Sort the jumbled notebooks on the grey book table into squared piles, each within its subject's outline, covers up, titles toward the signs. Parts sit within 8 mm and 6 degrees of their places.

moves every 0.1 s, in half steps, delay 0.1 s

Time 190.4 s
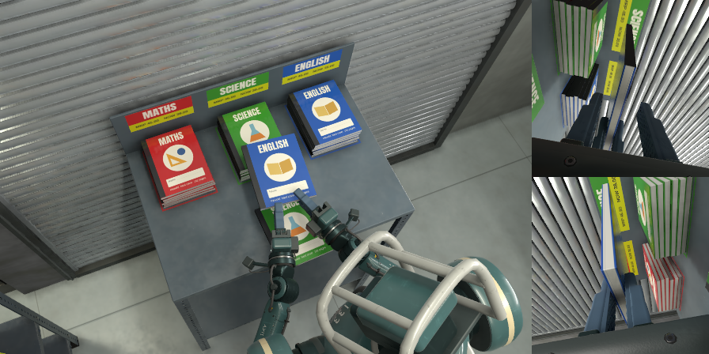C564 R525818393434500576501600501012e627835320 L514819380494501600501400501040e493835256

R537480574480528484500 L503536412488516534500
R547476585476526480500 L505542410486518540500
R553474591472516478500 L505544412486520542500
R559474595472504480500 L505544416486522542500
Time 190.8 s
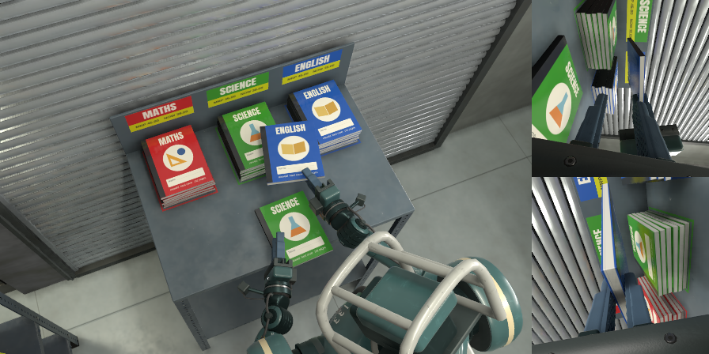C564 R532815408451519585511598485012e623832333 L514826361504509600524403508030e481827239

R563476597474492484500 L503538428486520536500
R563480595478486490500 L503530444488516528500
R563484591482480498500 L500518468492510518500
R559492583488476508500 L500506490498504506500
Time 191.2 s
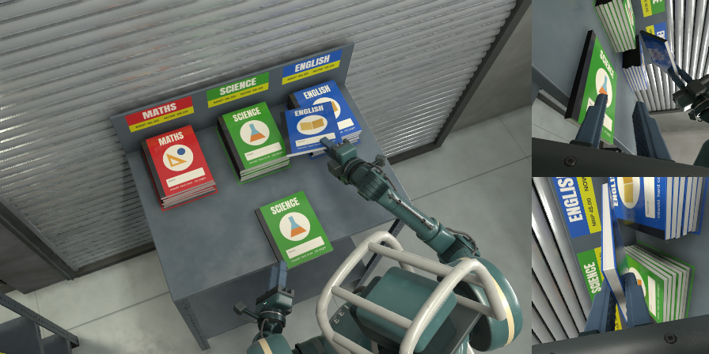C564 R545810429452542577525590466012e630820354 L515834345514522597550414512030e468815229

R557500579496478518500
R551510571502484524500
R541518560506492526500e528490494
R531524546510498524500
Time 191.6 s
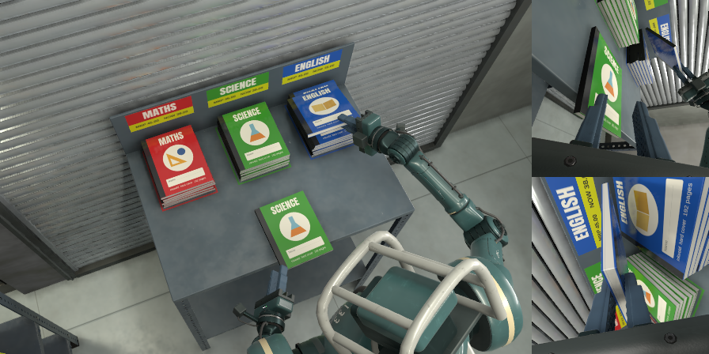C564 R558810446436540566522591465012e644809360 L515835344515523596553416512030e466814228

R518520526508500514500
L500500500
hold
R498498498
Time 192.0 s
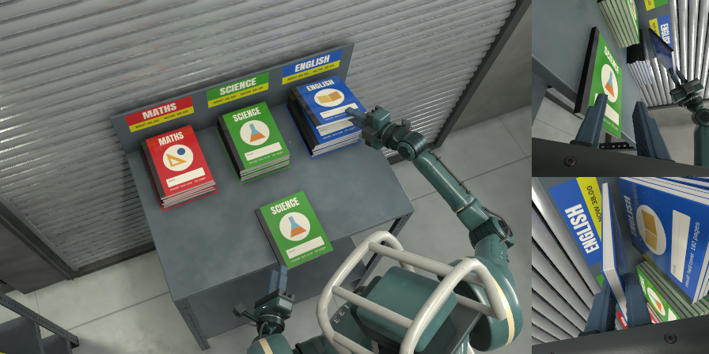C564 R562814453432531566512594469012e646809359 L515835344515523596553416512030e466814228

hold
hold
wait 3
R496514504500500504500 L498504524496482510500
R494530510 L497508548490462520500
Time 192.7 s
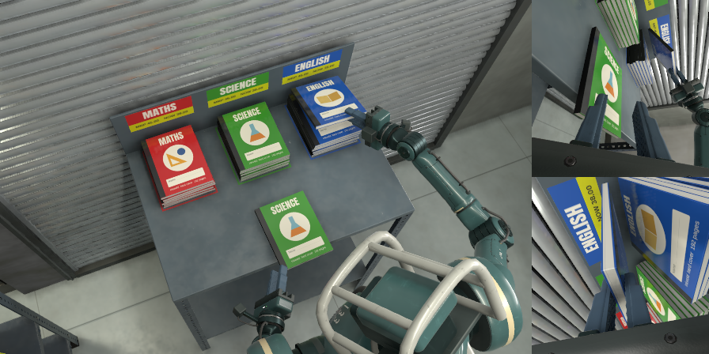C564 R562814453432531566512594469012e646809359 L515835344515523596552416512030e466814228

R494530510 L501510564476456522500e575584595
R498516506500498500512 L505510570462458520536e579578629
L511510568450470509500e582564645
R500500500500500500512 L519510562442484497500e582542645
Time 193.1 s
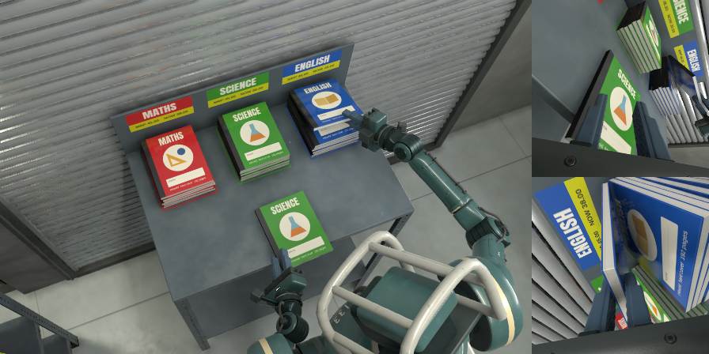C564 R561819455431530566511594468016e644809359 L515837357483538591557428541034e481830247

R500500498494500498500 L525508554444504483500
R500500498488500496510 L529506550454520471500
R500508496486500494500 L531506546472530458500
R502522492486500494509 L532506540493534446500e486494514
